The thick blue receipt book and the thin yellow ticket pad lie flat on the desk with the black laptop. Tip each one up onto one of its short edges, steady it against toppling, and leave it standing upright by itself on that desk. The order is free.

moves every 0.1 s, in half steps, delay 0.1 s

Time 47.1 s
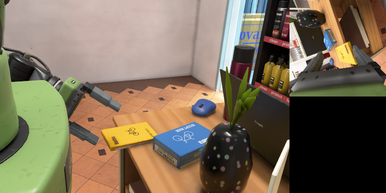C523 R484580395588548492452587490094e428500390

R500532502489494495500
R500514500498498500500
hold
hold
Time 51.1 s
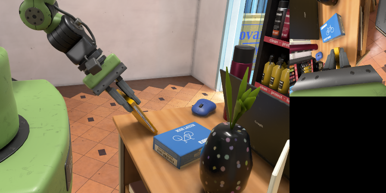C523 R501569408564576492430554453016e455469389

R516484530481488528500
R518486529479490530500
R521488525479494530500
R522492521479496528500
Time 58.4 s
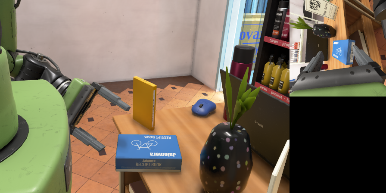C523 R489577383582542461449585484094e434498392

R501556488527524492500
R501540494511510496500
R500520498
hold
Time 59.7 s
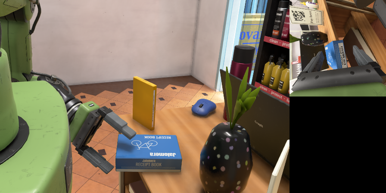C523 R497587380580544459452588499094e441507392

R543500493
R526496496
R511488498
R502470499502500500460
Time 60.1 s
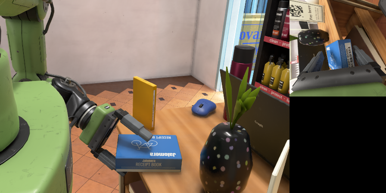C523 R503587380580544460452588499094e445506393

R500448498500500500460
R502440499500500500460
R505448497
R505464497
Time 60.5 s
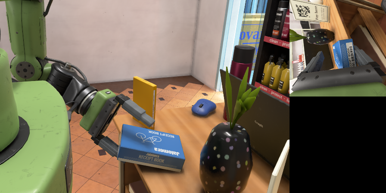C523 R504576380580544460451587499094e447495394

hold
hold
R499498498500500500460
R499496498500500500460
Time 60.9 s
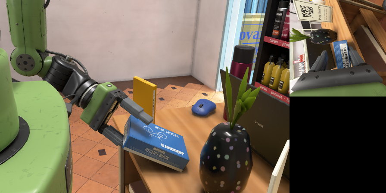C523 R504575380580544460451587499054e447493394

R499498498500500500460
R500498498500500500460
R500498498500500500460
R500496498500502500460
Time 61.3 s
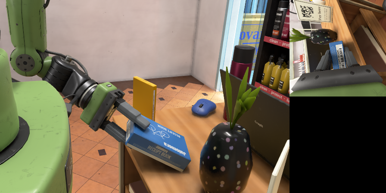C523 R504575380580544460451587498040e447493394

R499498498500500500490
R499498498500500500490
R498498500500500500490
hold
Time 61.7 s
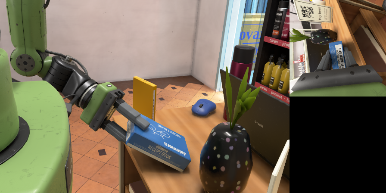C523 R504575380580544459452587499040e447493394

hold
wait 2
R502492499501500506500
R505486497501500515500
R509478496500500525500
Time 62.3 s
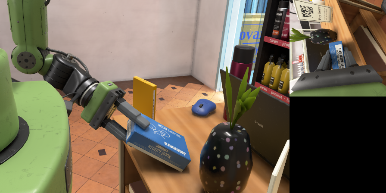C523 R504573380578548459447585499040e450489393

R511472496501500531500
R513470497501500533500
R515472497499500533500
R515474495498500534500
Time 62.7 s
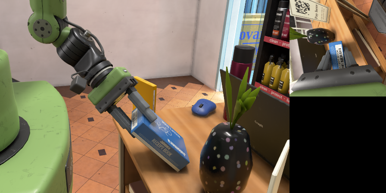C523 R507568379563566459427569498040e463472389

R517478496500500535500
R517480496500500535500
R519482496500500535500
R523486497501500533500
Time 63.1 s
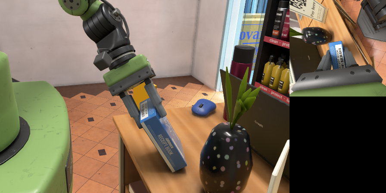C523 R511565379543581459411546498040e476460381

R526488496501500533500
R529490499500500535500
R533492499498500534500
R535496500499500533500
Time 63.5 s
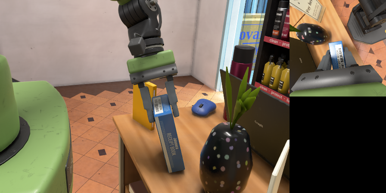C523 R518563379520589459402521498040e488458375

R531498499501500531500
R525500498502498525500
R517500498500498516520
R507498497
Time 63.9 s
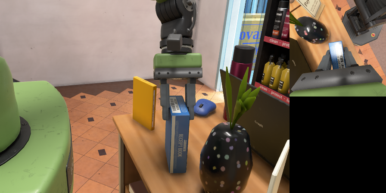C523 R523564379502591459400501497040e496461372

R500498498
hold
hold
hold
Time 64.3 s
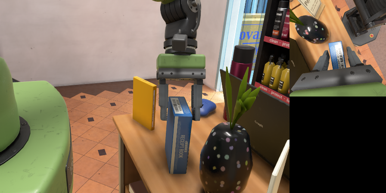C523 R524564379502591459400501497060e497461372

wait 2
R498482501500500500534
R499464506
R499440512
R498418518
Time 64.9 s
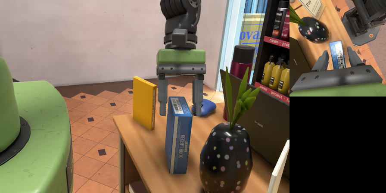C523 R524559380502591458400501497071e494457371

R497408520
R496412518
R497434512
R498458508
